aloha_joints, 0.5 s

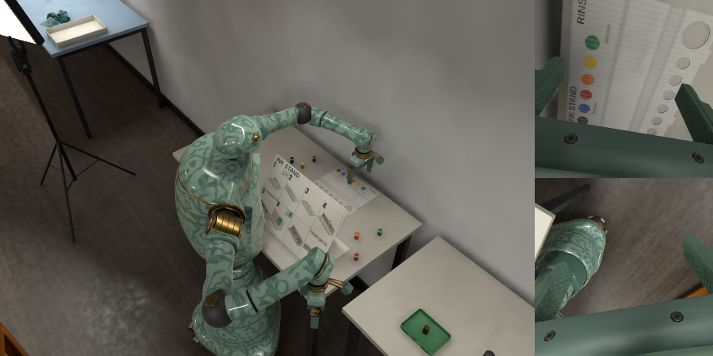R joints 162 83 -136 112 155 -136 78, 353 -448 322, 0 0 -100, 0 -100 0, 110. L joints 83 49 -83 80 115 -103 17, 537 334 117, 0 -1 -100, -72 -69 1, 110. Torso joints 368. Base. Camera 323 -1167 1541, -9 71 -70, 99 10 -3
[1.442, 0.861, -1.450, 1.404, 2.004, -1.797, 0.294, 1.00, 2.833, 1.454, -2.371, 1.950, 2.701, -2.369, 1.369, 1.00, 0.368, 0.000, 0.000, 0.000]

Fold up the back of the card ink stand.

[1.350, 0.930, -1.416, 1.324, 1.939, -1.706, 0.105, 1.00, 2.833, 1.454, -2.371, 1.950, 2.701, -2.370, 1.370, 1.00, 0.368, 0.000, 0.000, -0.001]
